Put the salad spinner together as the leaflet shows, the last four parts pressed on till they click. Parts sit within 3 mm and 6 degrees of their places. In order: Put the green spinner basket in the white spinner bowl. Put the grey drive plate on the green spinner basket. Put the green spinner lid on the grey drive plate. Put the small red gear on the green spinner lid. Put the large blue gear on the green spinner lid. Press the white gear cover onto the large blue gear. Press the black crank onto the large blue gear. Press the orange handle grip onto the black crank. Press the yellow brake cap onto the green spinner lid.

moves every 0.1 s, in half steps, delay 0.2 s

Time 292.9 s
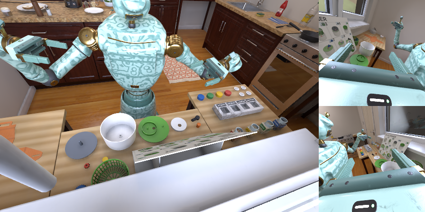C548 R413572370600507495495496400110e358632408 L552593380413507452451486586110e594641457

hold
B500499505
B500497518
B499495536
R501500502 L501500502 B499493552
B499492561
B499491566
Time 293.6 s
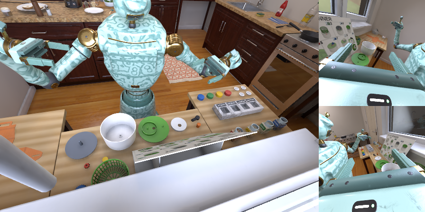C548 R420572367600507502502496400110e361632402 L558593386416507446445485582110e594641464

B499491563
B499492556
B500494542
B500497524
hold
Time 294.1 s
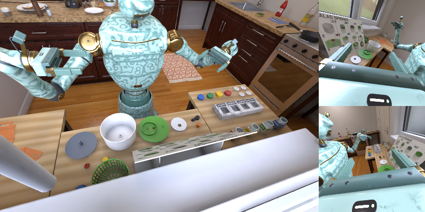C548 R442572359597507524524496403110e377632380 L572593408430507429429485568110e591641492

hold
hold
hold
L500498500
hold
hold
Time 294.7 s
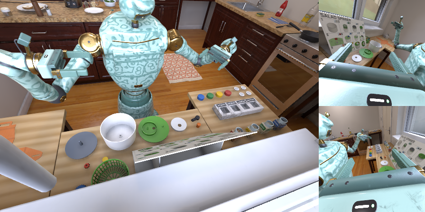C548 R445572358596507526526496404110e381632376 L573593411432507427427485567110e589641497

R500498500
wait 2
R505512491492500506500
R511526477481500511500
R517540461469500519500
R522554449459500526500
R524564444454498529500
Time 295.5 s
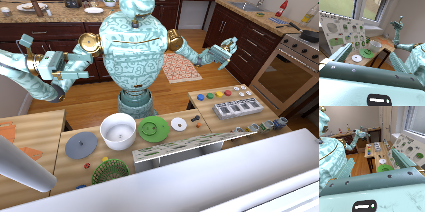C548 R446575356596512526527491404110e379630376 L573593411432507427427485567110e589641497

R526566439453496532500
R525566437454494533500
R523566438454492533500
R523566438452490534500e516464479
R523564438455488535460
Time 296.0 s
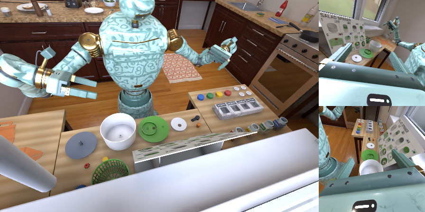C548 R452591341587545518536463415110e375618373 L573593411432507427427485567110e589641497

R525562437457486536460
R524564435457484536460
R521562439460482537469
R521562439461482539500
R522560436462480541500
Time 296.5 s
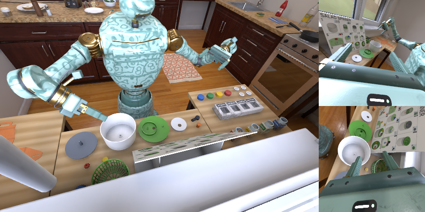C548 R458609324567574504561449440061e381609367 L573593411432507427427485567110e589641497

R522560436464478540500
R522560436466478541500
R523558438467478542500
R523558438470476543500
R522556440473476544500e571474486
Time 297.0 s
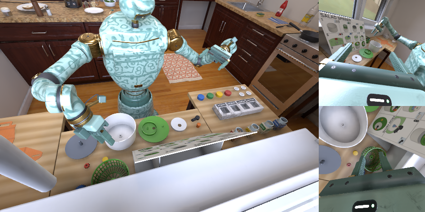C548 R463626307537592487587461470040e393601361 L573593411432507427427485567110e589641497

R519552447476478543500e568468489
R517542456480482536500e562472495
R510532471485486525500e545484496
R506520486492490515500e527492500
R504510494
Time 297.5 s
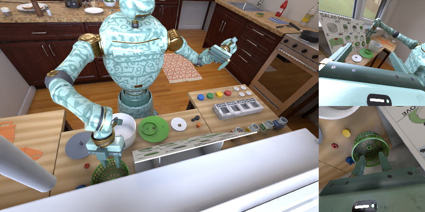C548 R467641293505596471600493495040e411595358 L573593411432507427427485566110e590641497

hold
R501500502498500501500
hold
hold
hold
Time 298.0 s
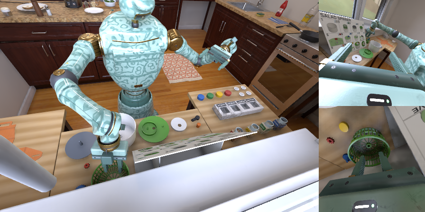C548 R468643291500595468600500499040e415594358 L573593411432507427427485567110e589641497

hold
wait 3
R488512503500500500488
R481526502
R483546493
R493560481
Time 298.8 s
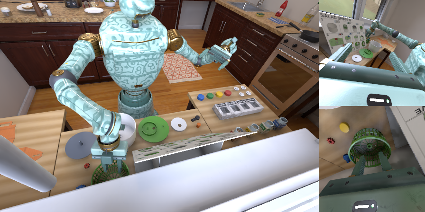C548 R467645291500594467600500499040e414594358 L574593411432507427427485567110e589641497

R500562473
R501556475
R500544482
R499528489
R499514494
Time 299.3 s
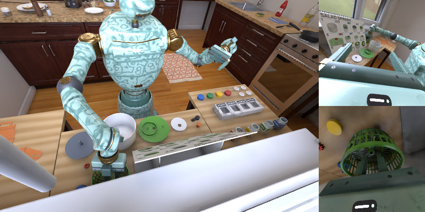C548 R465660286500595468600500499028e417602358 L573593411432507427427485567110e589641497

R499504498
hold
R501500502500500500489
hold
hold
R498498501500500500495
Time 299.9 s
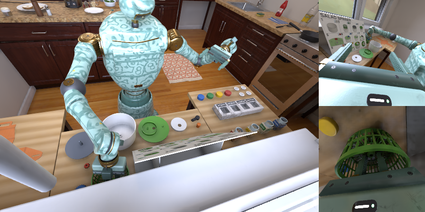C548 R465663285500594467600500500028e420604358 L573593411432507427427485567110e589641497

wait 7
R499496503
hold
hold
hold
R496482506
R491462513
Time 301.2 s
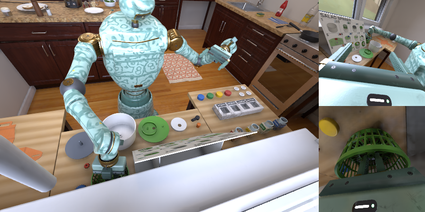C548 R465663285500595467600500500020e419604358 L573593411432507427427485567110e589641497

R483436524
R478418533
R478408542
R481410552
R486422567e446464508
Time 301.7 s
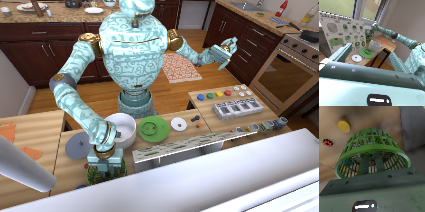C548 R462651289500594467600500500020e410597358 L573593411432507427427485567110e589641497

R493438583
R503462594
R510480604
R514496607
R516504603
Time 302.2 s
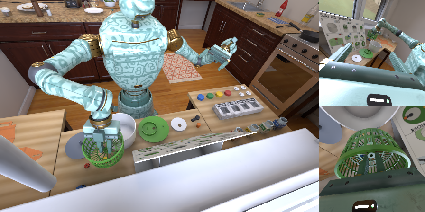C548 R460633307500594467600500499020e397588360 L573593411432507427427485567110e590641497

R516508592
R513508578
R509510556
R507512532500500500500
R502508514
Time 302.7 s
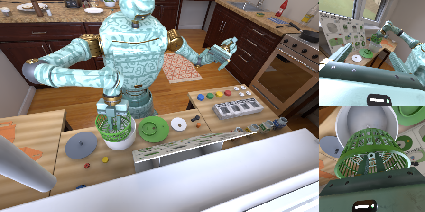C548 R464634332500595467600500499020e392587361 L573593411432507427427485567110e590641497

hold
hold
hold
hold
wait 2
R497510504
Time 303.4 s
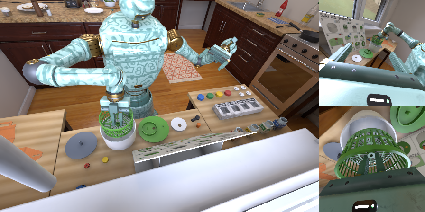C548 R465635336500595467600500499020e393587361 L573593411432507427427485567110e590641497

R495524504499500498500
R495540504e489534501
R498550501
R500556500
R500556500
R498556501
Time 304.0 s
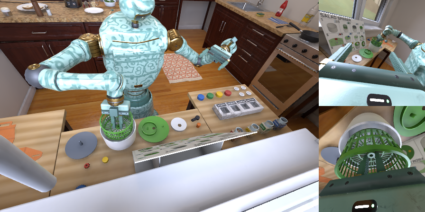C548 R464644337500594467600499499020e392593361 L573593411432507427427485567110e589641497

R500554500
R500540500
R501526502
R498518501
R498514501
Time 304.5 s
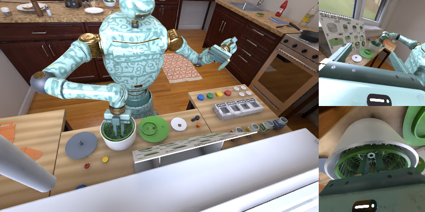C548 R464658337500594467600499499020e392601361 L573593411432507427427485567110e589641497

R500508500
hold
hold
R500498500500500500512
hold
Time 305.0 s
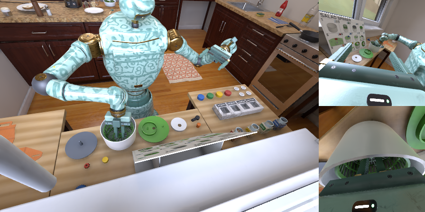C548 R464661337500594467600500499020e392603362 L573593411432507427427485567110e589641497

hold
hold
R499496503
R499478503
R498456501
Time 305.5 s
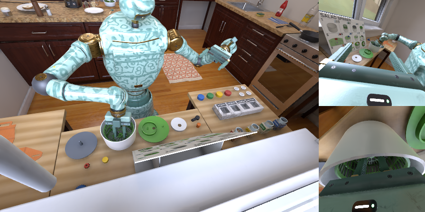C548 R464661337500594467600500499032e392603362 L573593411432507427427485567110e589641497

R499428503
R499408503501504497500
R496406502502520486500
R490422498505540473500e476490510
R473450491507550468500
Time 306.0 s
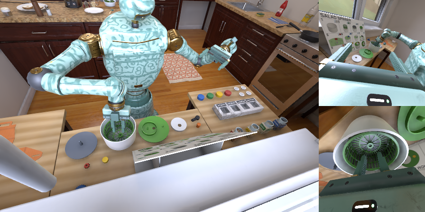C548 R464647337501594467600499498032e391595361 L573593411432507427427485567110e589641497

R455476486508552465503
R442490481509552464500
R435496480512552465500
R432500479515552466500
R432502479515552466500
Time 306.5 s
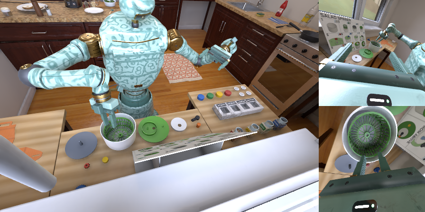C548 R456635334514594470586473457035e379597367 L573593411432507427427485567110e589641497

R432502479515552466500
R430504478517552467500
R432506479520550468500
R438508481522548467500
R445512482525548468500
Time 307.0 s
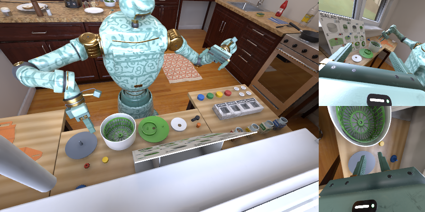C548 R438635329529592472544462419035e361602380 L573593411432507427427485567110e589641497

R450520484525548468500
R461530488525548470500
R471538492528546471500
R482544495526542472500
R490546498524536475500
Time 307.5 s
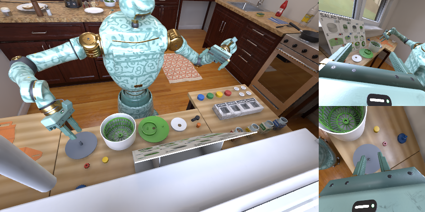C548 R424640324544587476493476403035e352603391 L573593411432507427427485567110e589641497

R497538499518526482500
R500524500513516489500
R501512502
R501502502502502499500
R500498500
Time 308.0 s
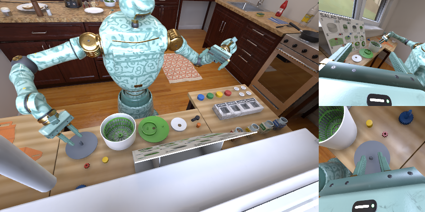C548 R421651323553582478463499407035e350605394 L573593411432507427427485567110e589641497

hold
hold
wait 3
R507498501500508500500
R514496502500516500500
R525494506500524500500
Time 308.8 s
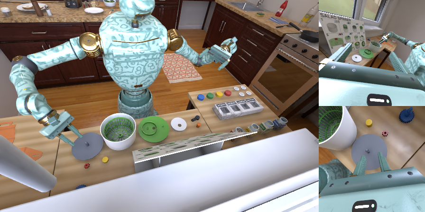C548 R421651323553582478461500408035e350605394 L573593411432507427427485567110e589641497

R529494506500532500500
R529496504497534499500
R521498503499530498500
R512504503499522498500
R504506500500514500500
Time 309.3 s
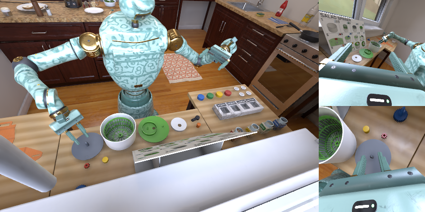C548 R428650324546582465440500420035e350606394 L573593411432507427427485567110e589641497

R500506500
R498502501500502500500
hold
hold
hold
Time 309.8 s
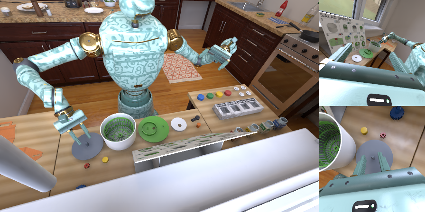C548 R429651324543582461433500426035e351607393 L573593411432507427427485567110e589641497

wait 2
R502512499
R505524497
R507530497
R505530496
R505526496
R504520498500500500487
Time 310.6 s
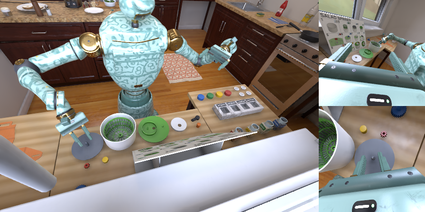C548 R430655324543582461433500426035e352609393 L573593411432507427427485567110e589641497

R502512499
hold
hold
R500500500500500500478
hold
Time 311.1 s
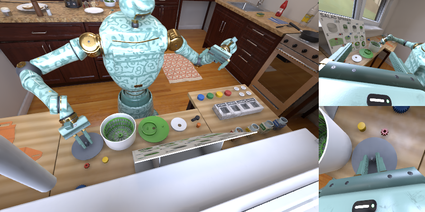C548 R430660323543582461433500426022e353611392 L573593411432507427427485567110e589641497

hold
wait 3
R494482501
R486462502
R475436503
R470418503
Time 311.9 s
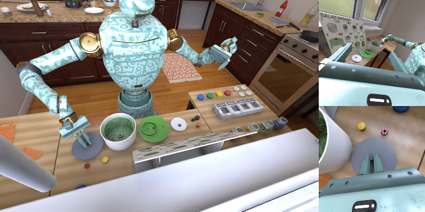C548 R430659323543582461433500426012e352610392 L573593411432507427427485567110e589641497

R479404508
R498406514
R532426525500502500500
R567452532
R590476534
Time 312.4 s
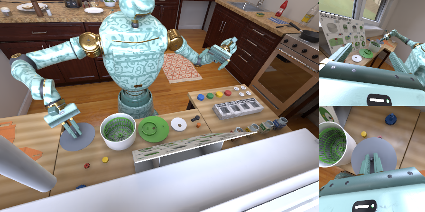C548 R425638324543582461433500426012e349603395 L573593411432507427427485567110e589641497

R597492535
R597500535e558520441
R597502535e563516441
R586504532
R570508526
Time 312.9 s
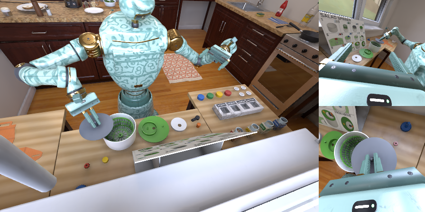C548 R447632333542582461432500426012e360608382 L573593411432507427427485567110e589641497

R545512516
R524514508
R509510505
hold
hold
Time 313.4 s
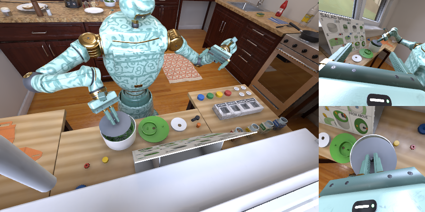C548 R463635339542582461432500426012e372611373 L573593411432507427427485567110e589641497

hold
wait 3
R507504497499502498500
R514510493498502496500
R513522494
R504532498
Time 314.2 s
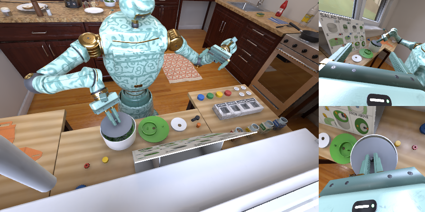C548 R465636338543581461432500427012e373612372 L573593411432507427427485567110e589641497

R500530500
R498518501
R500510500
R500508500
hold
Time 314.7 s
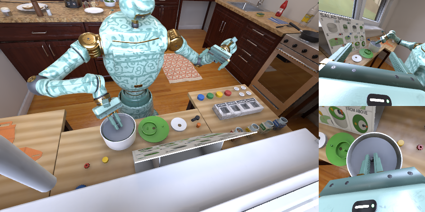C548 R466643338543581460432500427012e373615373 L573593411432507427427485567110e589641497

hold
R499500503
hold
R500500500500500500512
R500500500
hold
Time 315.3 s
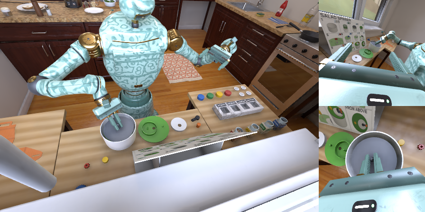C548 R466643338543581460432500427012e373616374 L573593411432507427427485567110e589641497

hold
R500496500
R500480500
R503458501
R510430502500502500500
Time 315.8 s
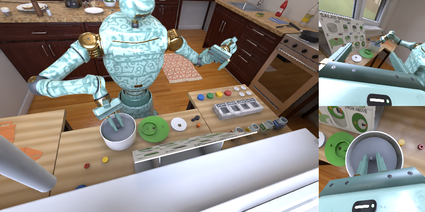C548 R466643338543581460432500427024e373616373 L573593411432507427427485567110e589641497

R520416504500504500500
R544434521500510500500
R566468546500516500540
R580502559500518500540e589478459
R581526561502516499540e588468466
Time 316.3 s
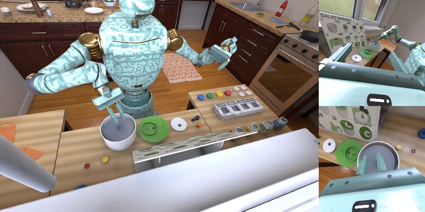C548 R470628339542581458429500429024e380608367 L573593411432507427427485567110e589641497

R577538558502516499524e589460473
R575546555502516499500e594458479
R571560537503518501500e593468486
R559574512503518501500e579482493
R537576484500516500500e549494496
